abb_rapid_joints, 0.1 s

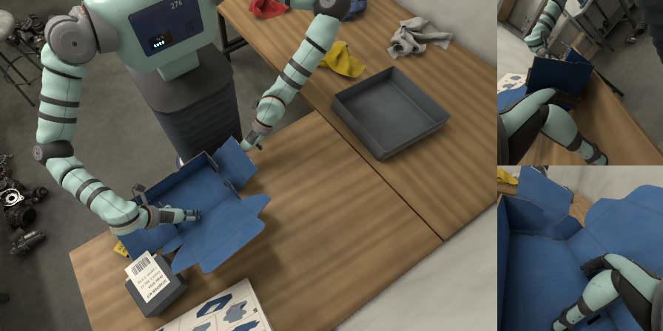R joints 24 48 -29 87 110 -77 0, 421 -236 874, -37 26 -89, 70 71 -8, 81, tips 13 -11 103, 18 90 104, 3 90 105. L joints 88 42 -118 107 29 -11 55, 385 39 894, 9 -4 -100, -16 99 -5, 81, tips 12 10 103, 18 -89 104, 4 -90 105. Torso joints 339. Base. Camera 791 -160 1710, -41 19 -89, 53 84 -6
T_ROB_R: MoveAbsJ [23.8,48.0,-28.5,86.5,109.9,-77.4,-0.5], vmax, fine, tool0;
T_ROB_R: g_MoveTo 80.6;
T_ROB_R: Set_thumb [13.0,-11.0,103.1];
T_ROB_R: Set_index [17.6,89.6,104.0];
T_ROB_R: Set_middle [3.3,89.8,105.0];
T_ROB_L: MoveAbsJ [87.5,42.5,-118.0,107.5,29.0,-11.3,54.7], vmax, fine, tool0;
T_ROB_L: g_MoveTo 80.6;
T_ROB_L: Set_thumb [12.2,10.2,103.3];
T_ROB_L: Set_index [18.2,-89.2,104.2];
T_ROB_L: Set_middle [3.5,-89.7,105.2];
Set_torso [338.6];
Set_base [0.0,0.0,0.0];

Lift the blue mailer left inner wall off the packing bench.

T_ROB_R: MoveAbsJ [27.0,44.7,-30.3,82.6,108.1,-76.3,2.0], vmax, fine, tool0;
T_ROB_R: g_MoveTo 80.3;
T_ROB_R: Set_thumb [13.1,-10.5,103.2];
T_ROB_R: Set_index [17.6,89.5,104.0];
T_ROB_R: Set_middle [3.3,89.8,104.9];
T_ROB_L: MoveAbsJ [87.7,37.9,-119.5,103.7,29.7,-10.5,54.2], vmax, fine, tool0;
T_ROB_L: g_MoveTo 80.5;
T_ROB_L: Set_thumb [12.3,10.1,103.3];
T_ROB_L: Set_middle [3.0,-90.4,105.1];
Set_base [0.0,-0.1,0.0];
